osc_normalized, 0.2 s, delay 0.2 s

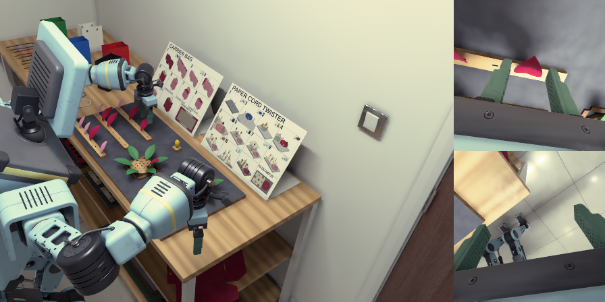R 420 -471 207, 0 0 -100, -35 -94 0, 110. L 638 269 85, 0 0 -100, 7 -100 0, 46. Base. Camera 14 -1089 1062, 50 62 -61, 82 -57 9

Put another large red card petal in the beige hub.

[0.000, 0.000, 0.000, 0.000, 0.000, 0.000, -1.00, -0.002, 0.002, -0.016, 0.000, 0.000, 0.000, 0.28, 0.000, 0.000, 0.000]
